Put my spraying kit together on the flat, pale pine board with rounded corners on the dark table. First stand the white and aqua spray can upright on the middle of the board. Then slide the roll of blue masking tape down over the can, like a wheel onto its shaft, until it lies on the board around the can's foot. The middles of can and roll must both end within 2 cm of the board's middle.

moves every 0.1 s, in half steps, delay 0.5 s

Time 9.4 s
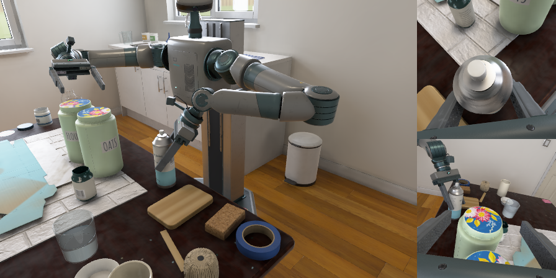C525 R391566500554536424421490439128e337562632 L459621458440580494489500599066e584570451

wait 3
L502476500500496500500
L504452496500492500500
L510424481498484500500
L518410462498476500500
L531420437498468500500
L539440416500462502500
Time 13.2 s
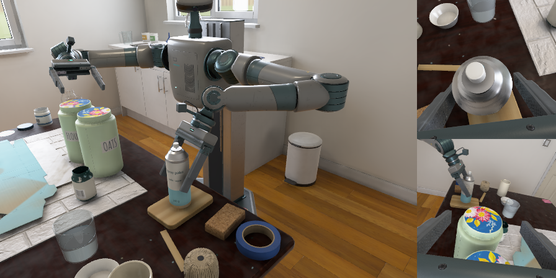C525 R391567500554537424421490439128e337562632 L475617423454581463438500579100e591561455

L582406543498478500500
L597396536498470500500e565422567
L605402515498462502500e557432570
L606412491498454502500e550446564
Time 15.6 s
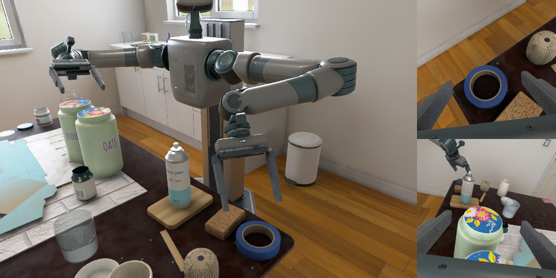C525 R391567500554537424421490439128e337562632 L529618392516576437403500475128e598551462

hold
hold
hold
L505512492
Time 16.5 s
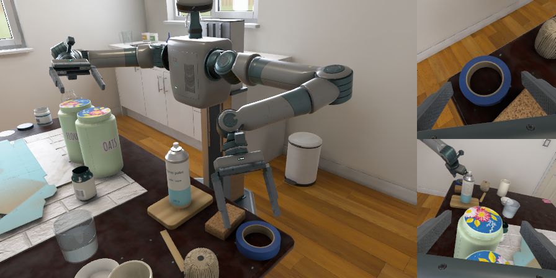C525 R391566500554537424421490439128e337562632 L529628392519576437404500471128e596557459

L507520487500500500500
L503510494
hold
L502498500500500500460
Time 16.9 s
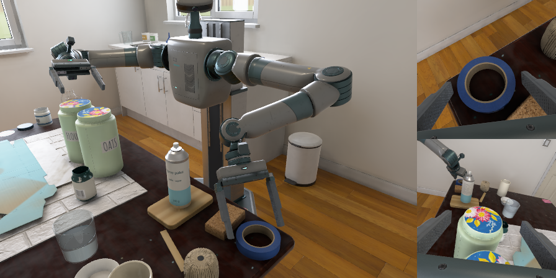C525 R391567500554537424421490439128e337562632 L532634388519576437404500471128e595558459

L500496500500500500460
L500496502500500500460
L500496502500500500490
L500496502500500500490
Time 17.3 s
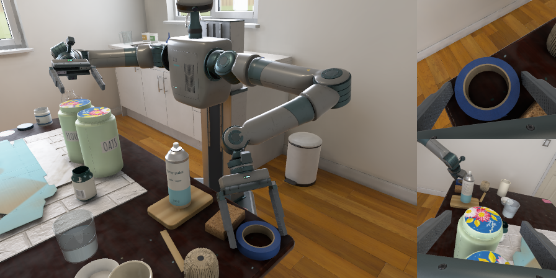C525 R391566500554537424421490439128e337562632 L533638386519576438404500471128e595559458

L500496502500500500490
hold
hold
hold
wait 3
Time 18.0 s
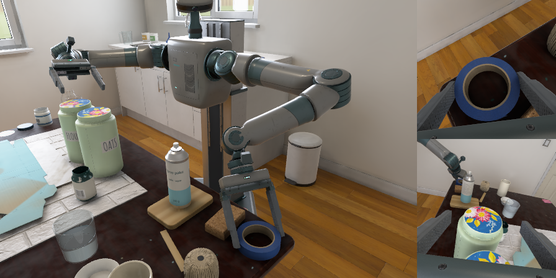C525 R391566500554537424421490439128e337562632 L533638385519576438404500471111e594559458

hold
L500494504
hold
hold
L500496502
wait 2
L498472502498504500500
L496444504498510500500
L489406507500522500500
L478384514500534500500
L468376521500542500500
L457380528500548500500
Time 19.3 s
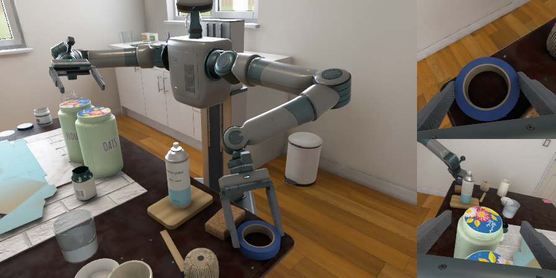C525 R391566500554537424421490439128e337562632 L533638385519576438404500471111e594559458

L450392533500550500500e530448539
L446404537500552500500e530456539
L442410538500552502500
L441414540500554502500
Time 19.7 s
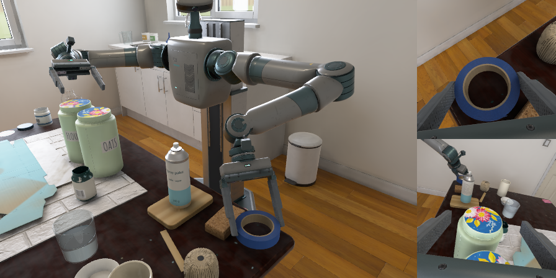C525 R391566500554537424422490439128e337562632 L531627386513576436402500480111e598553461

L441416542500554502500
L441416542500554500500
L441418542500552500500
L441418542500552500500
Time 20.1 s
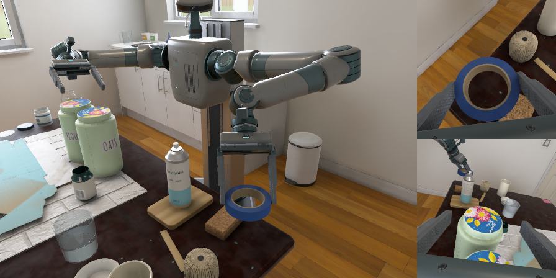C525 R391567500554536424421490439128e337562632 L524610390497576435400501506111e603543468

L439420546500552502500
L436424550500552502500
L430430555500552502500
L421438562500552500500
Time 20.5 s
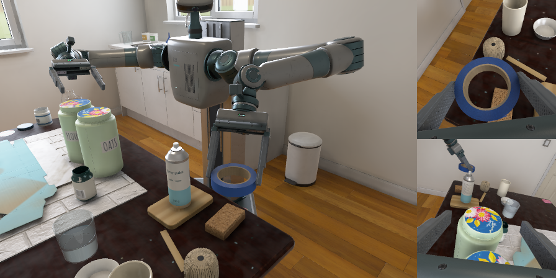C525 R391566500554537424422490439128e337562632 L515597396478576439406500534111e607537473

L410452571500550500500
L401466578500548500500
L399484580500542502500
L404498576500534502500
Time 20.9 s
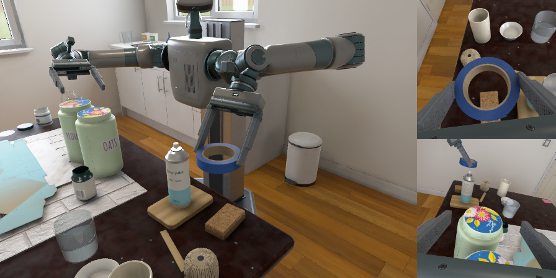C525 R391566500554537424421490439128e337562632 L506585403462576447419500559111e608535475

L421508566500526502500
L440510550500518500500
L462506532
hold
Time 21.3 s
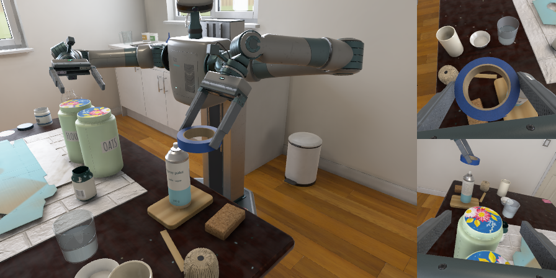C525 R391566500554537424421490439128e337562632 L492577413450576460438500578111e605540470

hold
L499498506
hold
hold
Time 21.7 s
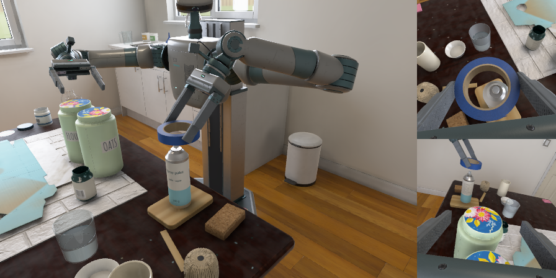C525 R391567500554537424421490439128e337562632 L479578423443576468451500587111e597551461

L502518504
L504538504
L504556504
L504566504
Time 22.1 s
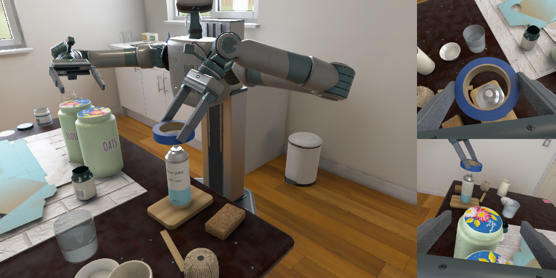C525 R391566500554537424421490439128e337562632 L477578425443576470453500588111e595554458

L504570502
L502574502
L502576502
L502578504
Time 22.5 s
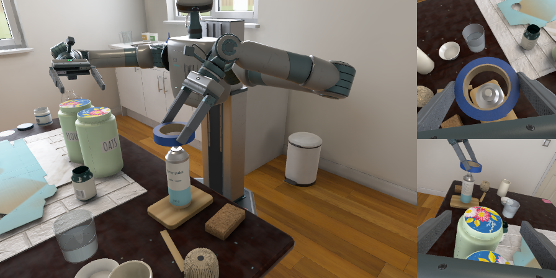C525 R391567500554537424421490439128e337562632 L477581425443576470453500588111e596553459

L502584504
L502588504
L502594504
L500596504
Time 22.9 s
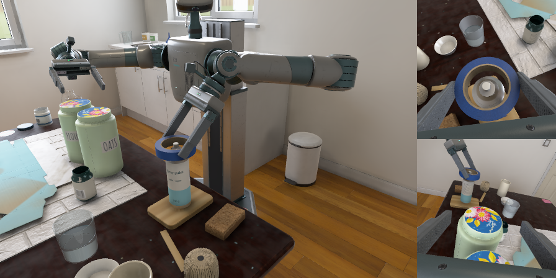C525 R391566500554537424421490439128e337562632 L477592425443576469453500588111e599548462

L502600504
L502598502
L502590502
L502578504
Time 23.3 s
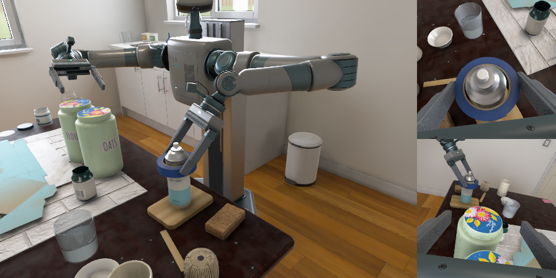C525 R391566500554537424421490439128e337562632 L477605425443576469453500588111e599548463

L502562504
L502548502
hold
L500514502
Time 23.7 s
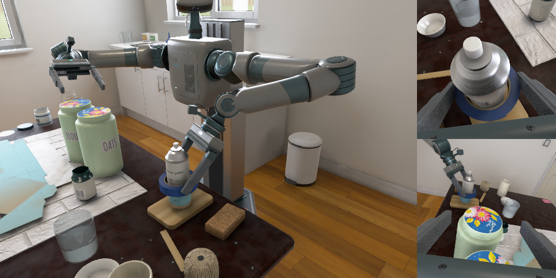C525 R391567500554537424421490439128e337562632 L477620425443576470453500588111e597551461

hold
hold
hold
hold
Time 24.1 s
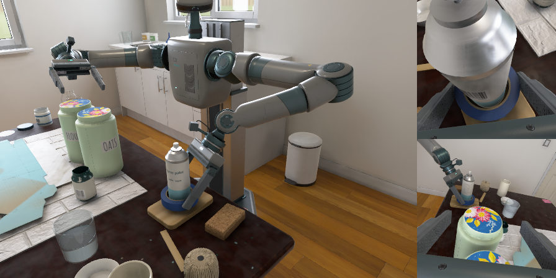C525 R391566500554537424421490439128e337562632 L477632425443576470453500588111e596555459

hold
hold
L502500502
hold
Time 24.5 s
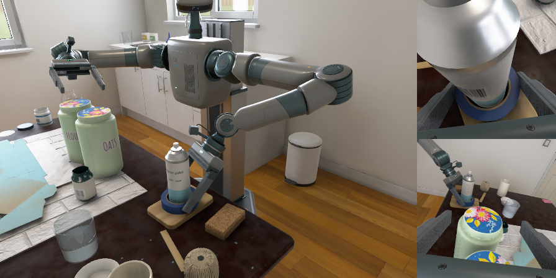C525 R391566500554537424421490439128e337562632 L477634425443576469453500588111e596556459

hold
L502500502500500500517
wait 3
L502494504
L513478509500498500500
L529456515500496500500
L552428524500490500500
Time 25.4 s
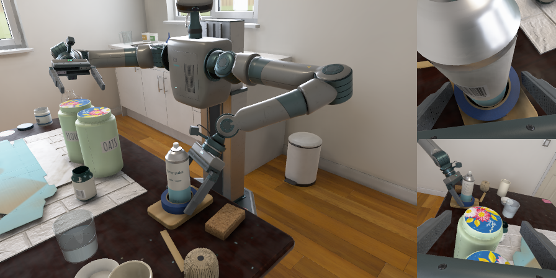C525 R391567500554537424421490439128e337562632 L477634425442576469453500588128e596556459

L576406526500486498500e548390563
L596398526500480498500e554370584
L610398522500476498500
L623408515502472498500
L628418507502468498500
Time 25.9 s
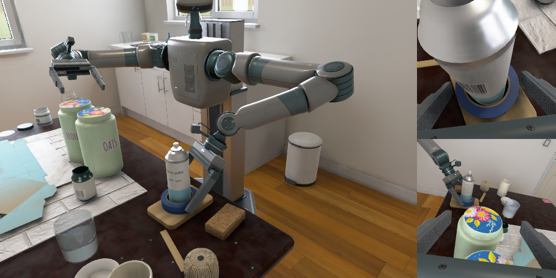C525 R391567500554537424421490439128e337562632 L479632426443576469452500588128e597553460

L626428503502468498500
L617440500502470498500
L597452500502476498500
L572464500502482498500e501438568
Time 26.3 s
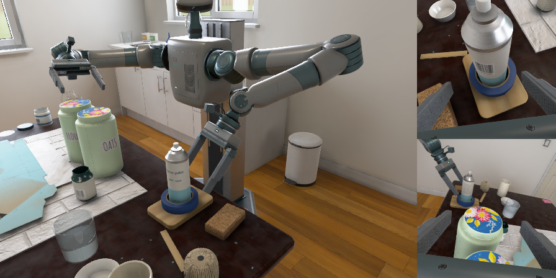C525 R391566500554536424422490439128e337562632 L492617429446576464444500583128e605534472

L544476501500488500500e498460542
L524488501e496480520
Le497492506
hold
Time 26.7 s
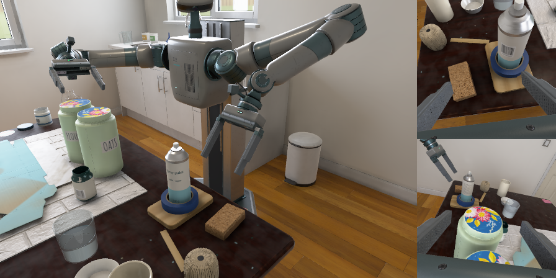C525 R391566500554536424421490439128e337562632 L511606430454577456431500573128e611515492

hold
hold
hold
hold
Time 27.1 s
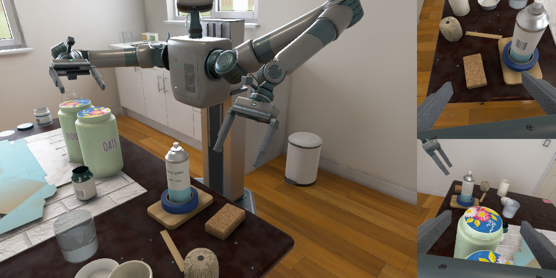C525 R391566500554536424421490439128e337562632 L520601429457577453426500567128e612507501

hold
hold
hold
hold
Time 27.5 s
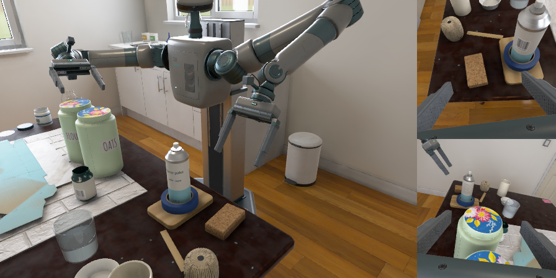C525 R391566500554537424422490439128e337562632 L521601429458577453425500567128e612507501

hold
hold
hold
hold
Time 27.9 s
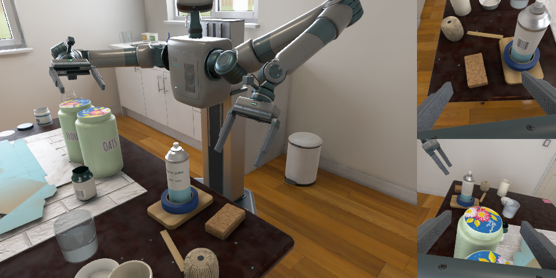C525 R391566500554537424421490439128e337562632 L521601429458577453425500566128e612507501

done
